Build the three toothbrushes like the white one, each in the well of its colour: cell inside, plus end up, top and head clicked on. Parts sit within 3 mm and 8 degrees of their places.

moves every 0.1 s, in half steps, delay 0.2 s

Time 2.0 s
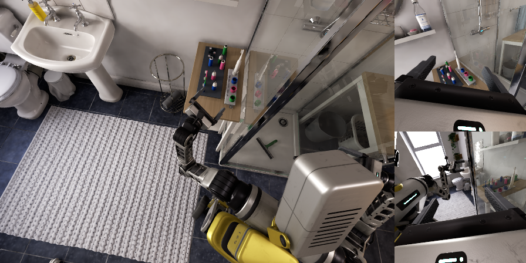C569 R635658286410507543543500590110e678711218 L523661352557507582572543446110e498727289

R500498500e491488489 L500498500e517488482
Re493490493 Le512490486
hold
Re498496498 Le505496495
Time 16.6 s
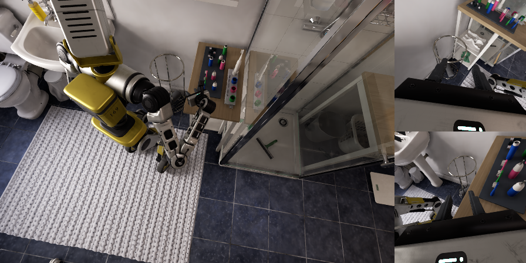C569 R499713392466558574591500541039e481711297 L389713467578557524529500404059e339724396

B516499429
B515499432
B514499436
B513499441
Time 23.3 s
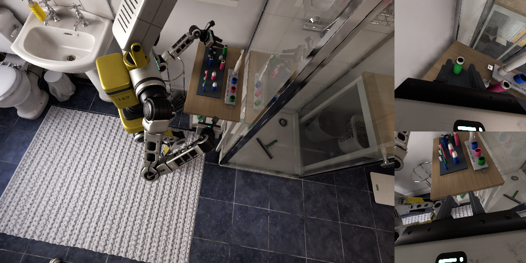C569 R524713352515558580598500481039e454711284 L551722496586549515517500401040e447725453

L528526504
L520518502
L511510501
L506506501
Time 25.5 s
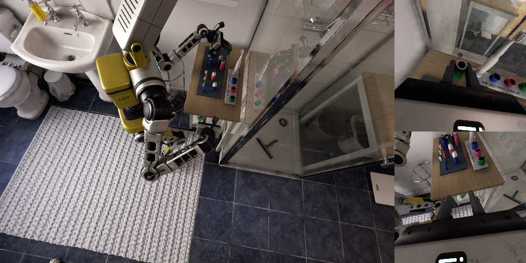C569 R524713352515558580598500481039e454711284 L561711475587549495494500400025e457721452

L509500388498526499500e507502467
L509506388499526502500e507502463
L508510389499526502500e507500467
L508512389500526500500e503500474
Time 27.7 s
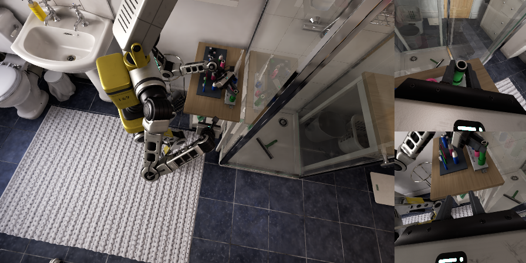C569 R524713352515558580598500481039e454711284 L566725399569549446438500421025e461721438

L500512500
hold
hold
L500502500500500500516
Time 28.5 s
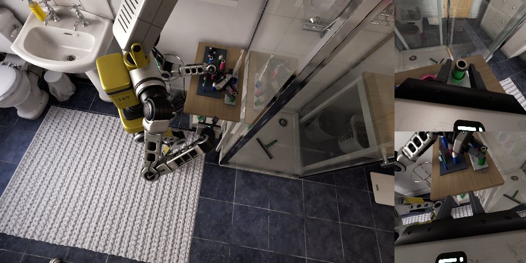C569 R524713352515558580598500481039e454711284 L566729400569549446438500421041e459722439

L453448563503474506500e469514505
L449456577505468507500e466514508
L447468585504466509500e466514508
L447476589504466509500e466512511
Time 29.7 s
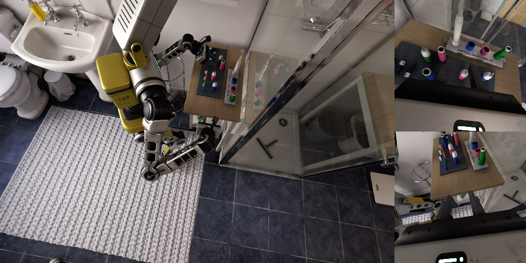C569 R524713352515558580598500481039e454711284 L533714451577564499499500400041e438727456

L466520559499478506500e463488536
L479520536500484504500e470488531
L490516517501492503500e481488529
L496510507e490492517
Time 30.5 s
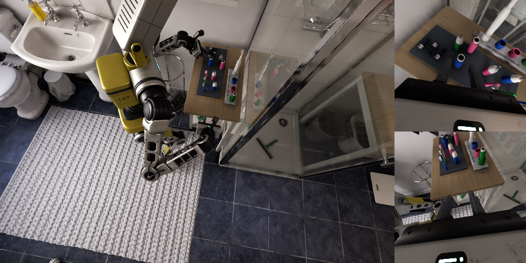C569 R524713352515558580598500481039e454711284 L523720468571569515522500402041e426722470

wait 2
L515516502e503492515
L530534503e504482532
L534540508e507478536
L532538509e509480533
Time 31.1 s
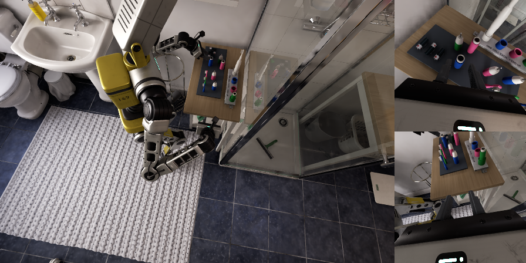C569 R524713352515558580598500481039e454711284 L526723468571569515521500402041e426722472

L525530505e509484524
L517520503e507488516
L510510503e504492509
L503506502e501496505
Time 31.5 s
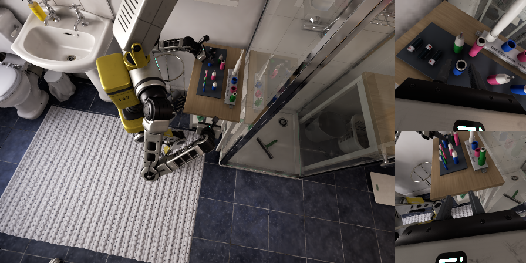C569 R524713352515558580598500481039e454711284 L532730470571569515521500402041e428718478

L502502501
hold
hold
L500500500500500500460
hold
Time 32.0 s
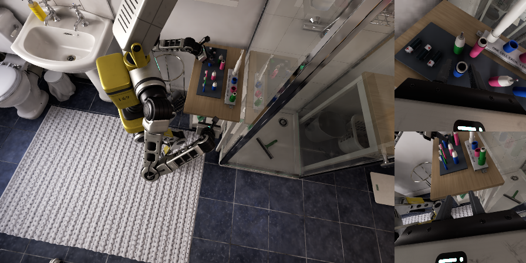C569 R524713352515558580598500481039e454711284 L533731470571569515521500402041e428716480

hold
hold
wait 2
L503486495
L508472486
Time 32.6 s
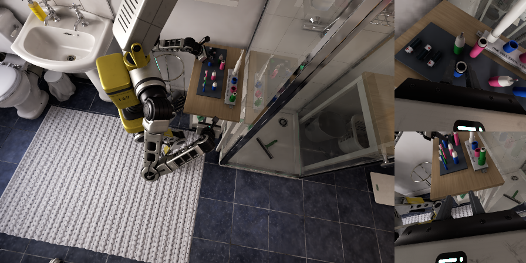C569 R524713352515558580598500481039e454711284 L533731470571569515521500402025e428716480

L523464465e545490505
L539462444500502500500e570476515
L551464430500504500500e586466515
L560468424500506500500e595464503
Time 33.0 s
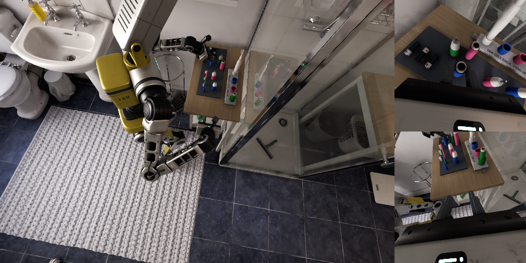C569 R524713352515558580598500481039e454711284 L535726466571569515521500402025e434716480

L567472423500506500500e597468487
L571478423500506500500e594470473
L577488429e586472462
L583498439498504499500e575472458
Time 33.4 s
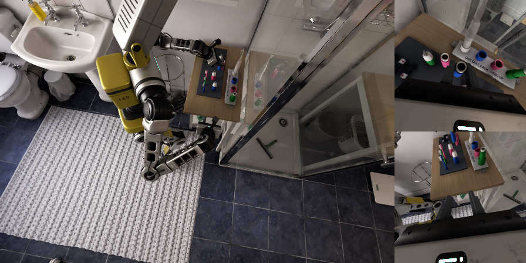C569 R524713352515558580598500481039e454711284 L548719450571569513518500402025e454708480

L575508458498506499500e560466472
L561514477e544462491
L541514493e529470498
L523512500500502500500e513482501
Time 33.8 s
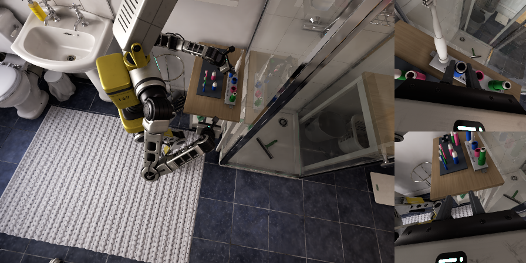C569 R524713352515558580598500481039e454711284 L566718437571569511515500401025e471701473

L511506501
hold
hold
hold
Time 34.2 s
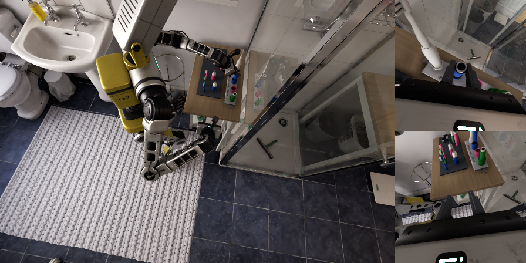C569 R524713352515558580598500481039e454711284 L572721436572569510513500401025e475697472

hold
L498522499e497498505
L498544499e498498508
L500542500e495502504
L499530502
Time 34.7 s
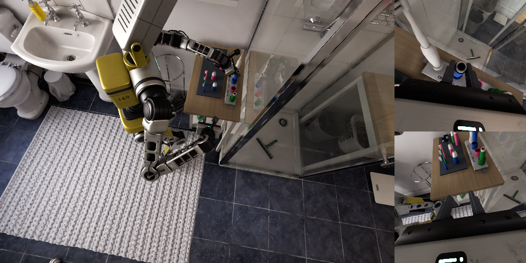C569 R524713352515558580598500481039e454711284 L572723436572569510513500401025e475696473

L500520500
L500514500
hold
hold
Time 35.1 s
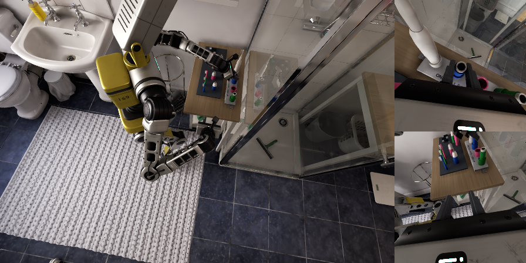C569 R524713352515558580598500481039e454711284 L572730436572569510513500401025e474697473

L500502500500500500516
L497498501
L482490499
L465476501
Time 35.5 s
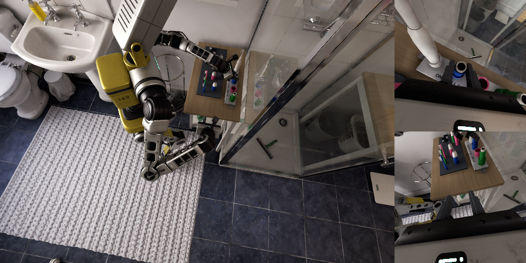C569 R524713352515558580598500481039e454711284 L572731436572569510513500401040e474698473

L444466517500502500500
L431460536500504500500
L432462555500506500500
L436468567500508500500
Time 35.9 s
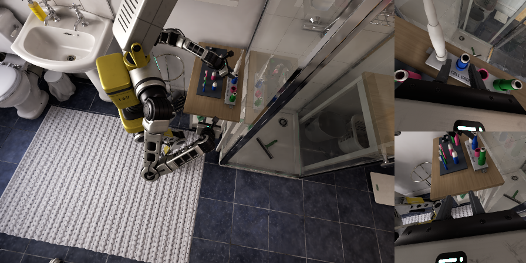C569 R524713352515558580598500481039e454711284 L562725438572569509512500401041e470698478

L441476575500508500500
L447482576499506497500
L458492566499506497500
L467504553500504500500
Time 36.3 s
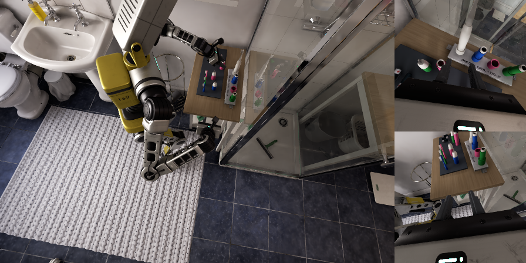C569 R524713352515558580598500481039e454711284 L548718453573568505507500400041e455694493

L481512533e467484521
L493514517500502500500
L499510506
L499504502
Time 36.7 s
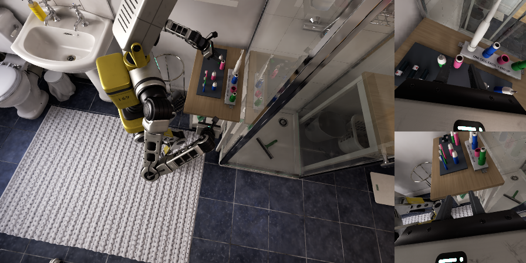C569 R524713352515558580598500481039e454711284 L542719463574568503504500400041e442689501

hold
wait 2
L516518500
L532536500
L538542499
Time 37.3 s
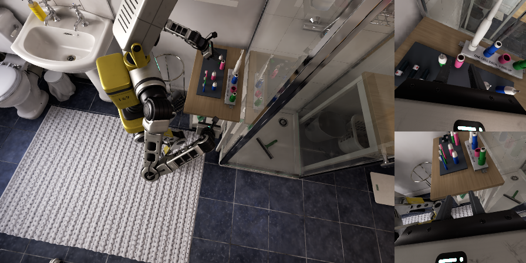C569 R524713352515558580598500481039e455711284 L542720463574568503504500400041e441689501

L534538501
L525530500
L516520500
L509512500
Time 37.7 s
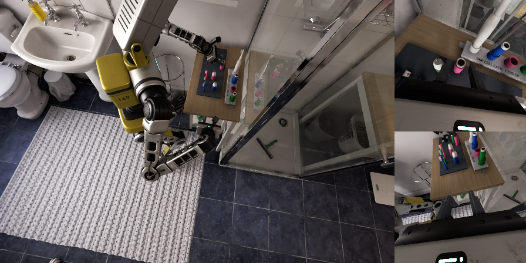C569 R524713352515558580598500481039e454711284 L550728463573568502504500400041e446693497

L506506501
hold
hold
L500500500500500500460
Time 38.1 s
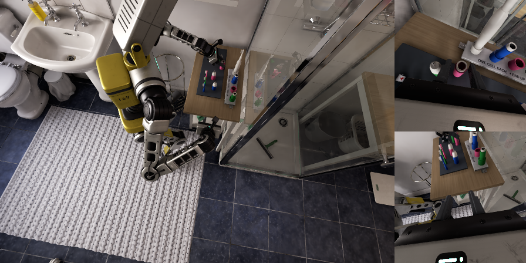C569 R524713352515558580598500481039e454711284 L552731463574568503504500400041e448695496

L500500500
hold
hold
hold
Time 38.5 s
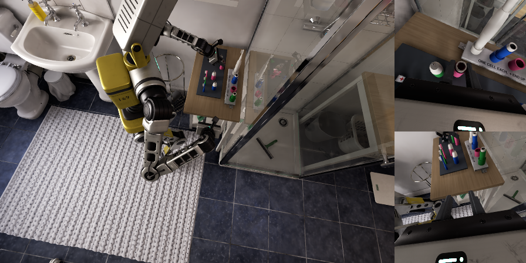C569 R524713352515558580598500481039e454711284 L552731463574568503504500400025e448695496

hold
L499484497
L500468491
L502454471500506500500
L504450445500512500500
L506454421500514500500
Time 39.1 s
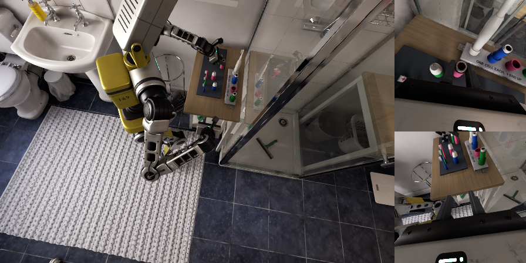C569 R524713352515558580598500481039e454711284 L552728462574568503504500400025e449694496

L511464405500516500500e552496474
L517474397500518500500e558498467
L525484397500518500500e562502457
L534498400500518500500
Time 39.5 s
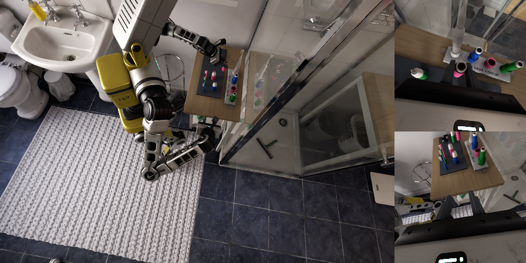C569 R524713352515558580598500481039e454711284 L554718446573568495493500400025e457692493

L543508409500516500500
L547516430500514500500
L543520453500512500500
L533516475498508499500
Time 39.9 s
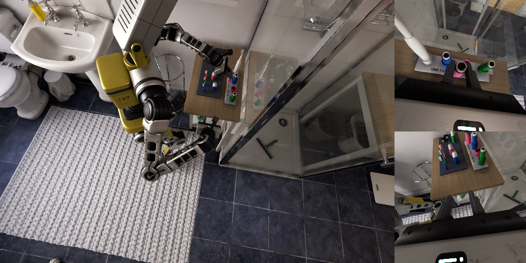C569 R524713352515558580598500481039e454711284 L561717424572568485480500402025e470693482

L519510490
L508506498500502500500
L503502499
hold
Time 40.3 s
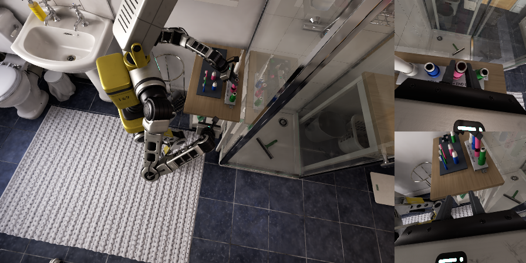C569 R524713352515558580598500481039e454711284 L569721417571568481474499403025e476694475

hold
hold
L500522500
L500544500
L500544500
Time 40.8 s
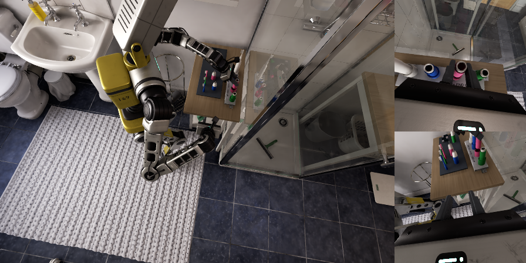C569 R524713352515558580598500481039e454711284 L569721417571568480474500404025e476693475

L500530500
L500518500
L500512500
hold
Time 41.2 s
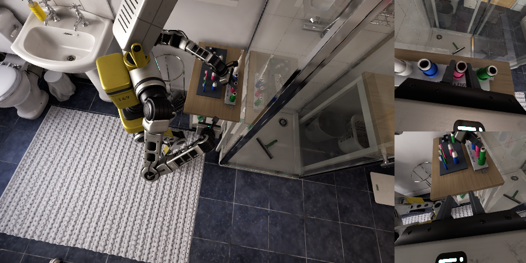C569 R524713352515558580598500481039e454711284 L569729417571568480474500404025e474697474

hold
hold
hold
L500502500500500500517
L497498501
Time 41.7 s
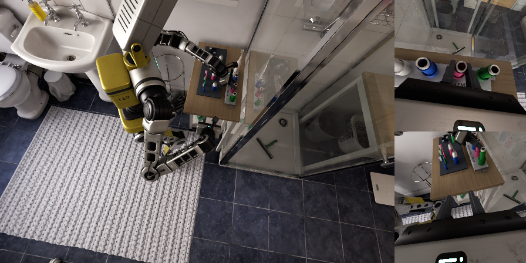C569 R524713352515558580598500481039e454711284 L569730417571568480474500404025e474697473

L488480505
L476460509
L459446523501498503500
L445440540502498508496
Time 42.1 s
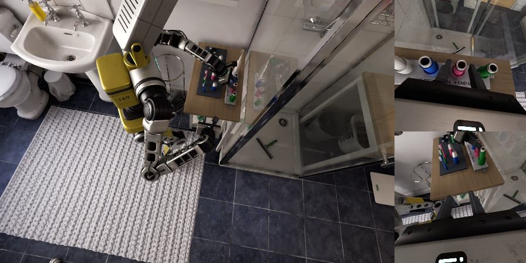C569 R524713352515558580598500481039e454711284 L567728418571568480474500404042e473697475

L438446559503498511500e468464560
L438460573503496511500e457464563
L442476582503496511500
L445486588503496511495
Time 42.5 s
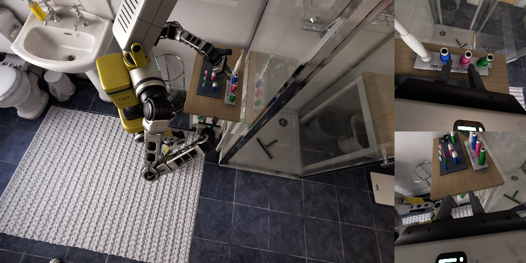C569 R524713352515558580598500481039e454711284 L555716428567572483475500403038e468692485

L447496592501496510500
L449506593501496510500
L454514593503496511500
L457518595503496511496
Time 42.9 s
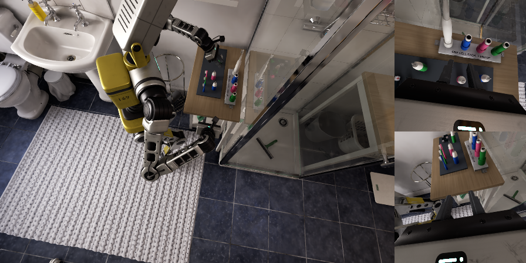C569 R524713352515558580598500481039e454711284 L543714448562577486479500402033e455686497

L458524594503498511500
L460526595501498510500
L461532593501496510500
L464536588501496510497
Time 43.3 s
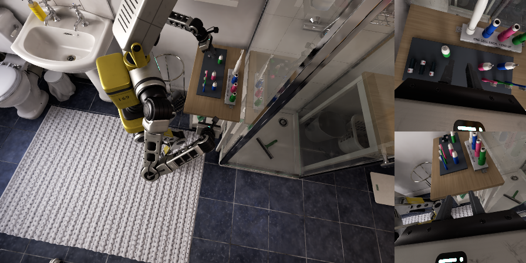C569 R524713352515558580598500481039e454711284 L533718468556582489481500402029e439681505

L472538574502496508500
L480534555503498506500
L488528532501498505500
L493520517
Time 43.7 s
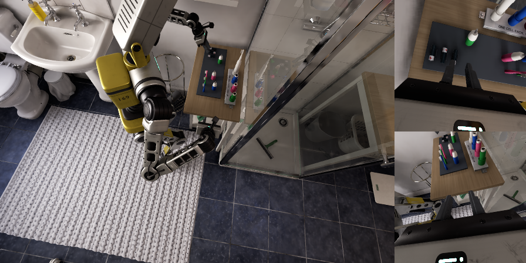C569 R524713352515558580598500481039e454711284 L526726486551586491483500401026e428677508

L497510505
hold
hold
hold
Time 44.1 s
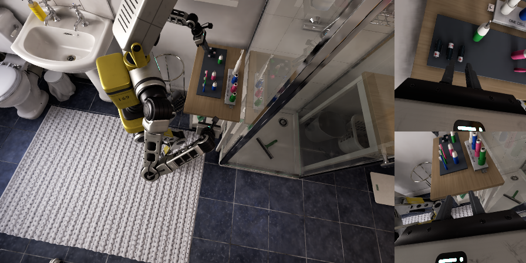C569 R524713352515558580598500481039e454711284 L525729490550586492484500401026e426677508

hold
L505512499
L513526498e515506497
L516538496
L518542497
L514536496
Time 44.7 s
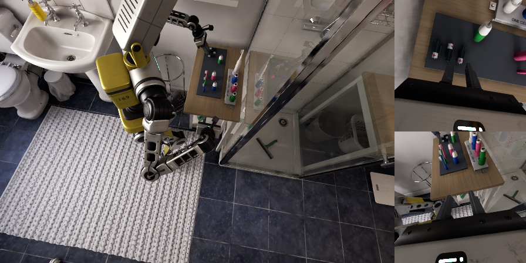C569 R524713352515558580598500481039e454711284 L526733489550586492484500401026e428678507

L510524499
L506514501
L504508500
L503504499
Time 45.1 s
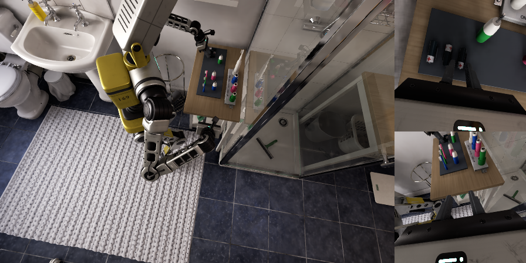C569 R524713352515558580598500481039e454711284 L529740489549587492484500401026e431682506

hold
hold
L498500499500500500475
hold
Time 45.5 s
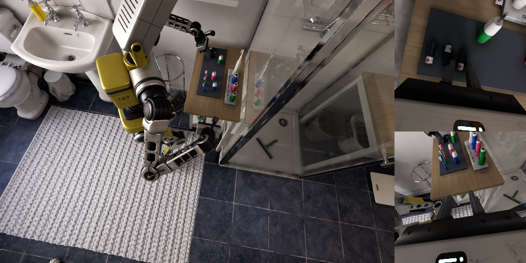C569 R524713352515558580598500481039e454711284 L530741489550586492484500401026e432683506

hold
hold
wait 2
L500484500
L501466498498498499500
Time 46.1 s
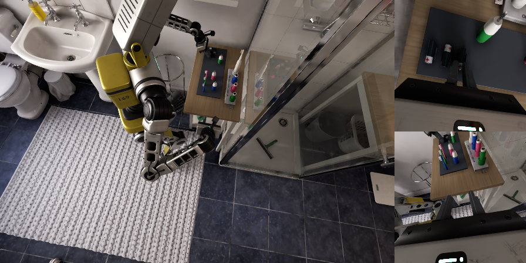C569 R524713352515558580598500481039e454711284 L530741488550586492484500401012e432682506

L506446490488486498500
L510432478476472498500
L515426462464462498500
L522430446455456498500
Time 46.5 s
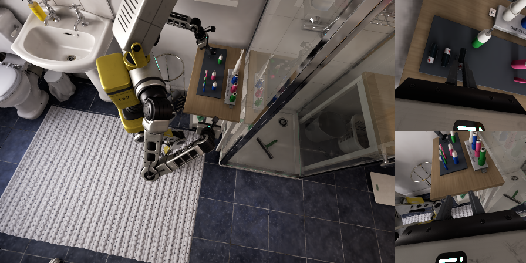C569 R524713352515558580598500481039e454711284 L530732487551585490492494401012e431681506

L530440432452454500500
L532450424450454503500
L533458422449456505500
L532466419448458507500
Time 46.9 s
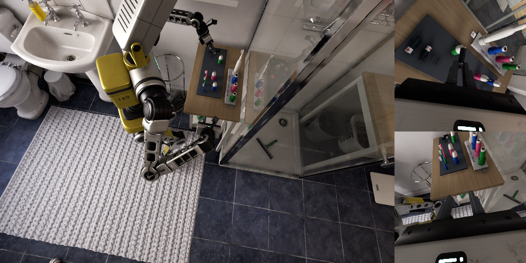C569 R524713352515558580598500481039e454711284 L536718474556580480524462411012e435680506

L534472416448460510500
L534476416446460513500e548522477
L533480418445462515500
L533484415446464518500
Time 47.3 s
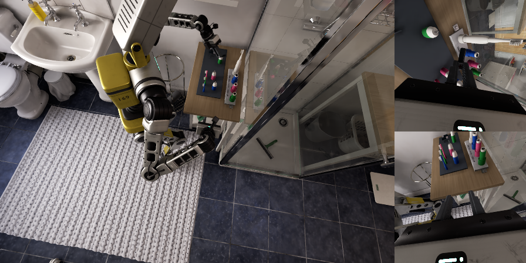C569 R524713352515558580598500481039e454711284 L543710456559574468551435444012e444686502

L533488415447466520500
L532490417446466522500
L532494417446468527500
L532496417446470529500
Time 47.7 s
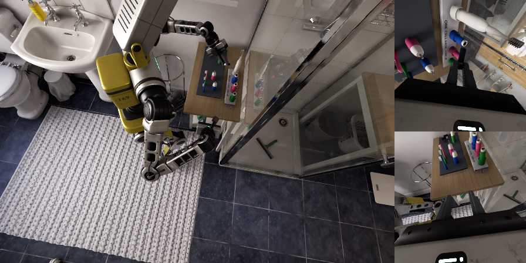C569 R524713352515558580598500481039e455711284 L550707437559567455571430489012e455691495

L532498417448472530500
L531502418449472533500
L530506420450474536500
L529510422451478537500
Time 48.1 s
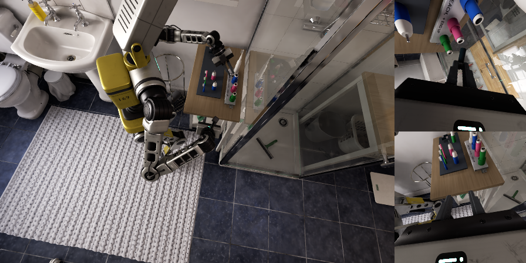C569 R524713352515558580598500481039e455711284 L557706419557559442582452532012e465698483

L523514435459482532500
L517518454469486526500
L509516473478490518500
L503514486487494511500
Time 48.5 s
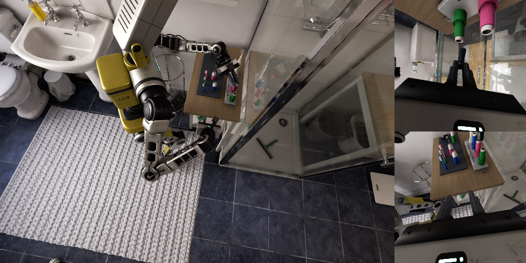C569 R524713352515558580598500481039e455711284 L563709403552552432583489555012e472703470

hold
hold
hold
hold
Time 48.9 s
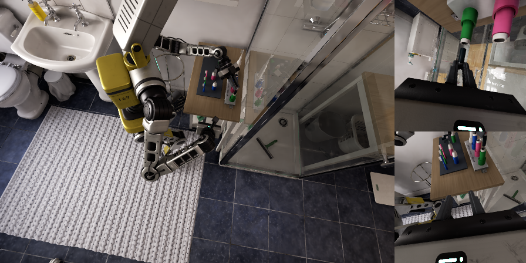C569 R524713352515558580598500481039e455711284 L564711400551550430581500559012e472705466

hold
L500506500
L502512501
L500516500
L500516500
L500514500
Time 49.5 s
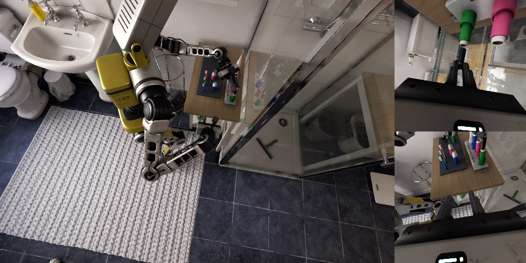C569 R524713352515558580598500481039e455711284 L564713401551550430581500558012e472705466

L500512500
L500508500
hold
hold
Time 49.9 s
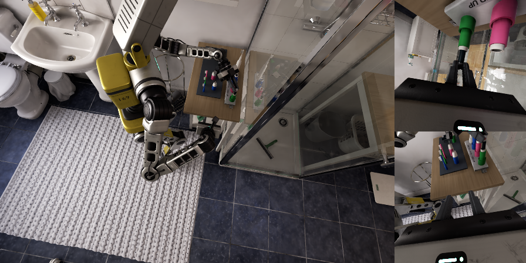C569 R524713352515558580598500481039e455711284 L564716401551550430581500559012e471706466

L500516500
L500530500
L500528500
L498516499499500502513
